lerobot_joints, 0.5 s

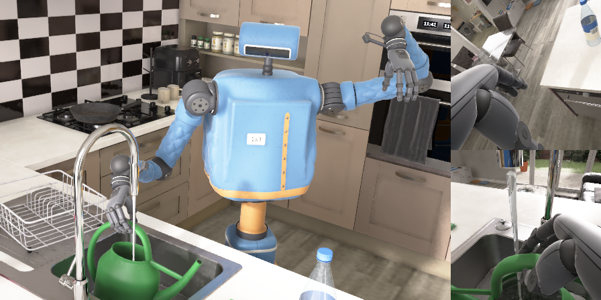R joints -16 18 46 119 51 -68 23, 364 -500 141, 43 43 -80, 76 -65 6, 7, tips 12 36 122, 25 66 125, 6 52 124, -13 52 119. L joints 131 69 -71 118 101 -108 51, 339 320 565, 0 0 -100, -100 0 0, 96, tips 17 13 122, 29 -106 123, 6 -107 125, -18 -107 121. Torso joints 528. Camera 1851 -603 935, -91 23 -34, 22 97 7
{"right_j1.pos": -15.9, "right_j2.pos": 17.7, "right_j3.pos": 46.3, "right_j4.pos": 119.0, "right_j5.pos": 50.5, "right_j6.pos": -68.1, "right_j7.pos": 22.7, "right_grip.pos": 7, "right_thumb_x.pos": 12.2, "right_thumb_y.pos": 36.1, "right_thumb_z.pos": 121.8, "right_index_x.pos": 25.3, "right_index_y.pos": 66.3, "right_index_z.pos": 124.6, "right_middle_x.pos": 5.6, "right_middle_y.pos": 52.2, "right_middle_z.pos": 123.8, "right_ring_x.pos": -13.0, "right_ring_y.pos": 51.9, "right_ring_z.pos": 119.4, "left_j1.pos": 130.7, "left_j2.pos": 68.6, "left_j3.pos": -71.4, "left_j4.pos": 118.0, "left_j5.pos": 101.1, "left_j6.pos": -108.1, "left_j7.pos": 51.3, "left_grip.pos": 100, "left_thumb_x.pos": 16.9, "left_thumb_y.pos": 12.6, "left_thumb_z.pos": 122.0, "left_index_x.pos": 29.1, "left_index_y.pos": -106.0, "left_index_z.pos": 123.5, "left_middle_x.pos": 5.6, "left_middle_y.pos": -106.9, "left_middle_z.pos": 124.6, "left_ring_x.pos": -18.0, "left_ring_y.pos": -107.0, "left_ring_z.pos": 121.0, "t1.pos": 528.3}

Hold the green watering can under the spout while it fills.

{"right_j1.pos": -16.3, "right_j2.pos": 17.0, "right_j3.pos": 45.4, "right_j4.pos": 118.9, "right_j5.pos": 49.7, "right_j6.pos": -66.5, "right_j7.pos": 22.2, "right_grip.pos": 0, "right_thumb_x.pos": 22.2, "right_thumb_y.pos": 73.1, "right_thumb_z.pos": 102.8, "right_index_x.pos": 23.3, "right_index_y.pos": 41.3, "right_index_z.pos": 114.6, "right_middle_x.pos": 5.6, "right_middle_y.pos": 40.2, "right_middle_z.pos": 117.8, "right_ring_x.pos": -13.1, "right_ring_y.pos": 49.2, "right_ring_z.pos": 118.6, "left_j1.pos": 130.7, "left_j2.pos": 68.9, "left_j3.pos": -71.3, "left_j4.pos": 118.2, "left_j5.pos": 101.2, "left_j6.pos": -108.1, "left_j7.pos": 51.4, "left_grip.pos": 100, "left_thumb_x.pos": 16.9, "left_thumb_y.pos": 12.6, "left_thumb_z.pos": 122.0, "left_index_x.pos": 29.1, "left_index_y.pos": -106.0, "left_index_z.pos": 123.5, "left_middle_x.pos": 5.6, "left_middle_y.pos": -106.9, "left_middle_z.pos": 124.6, "left_ring_x.pos": -18.0, "left_ring_y.pos": -107.0, "left_ring_z.pos": 121.0, "t1.pos": 528.9}
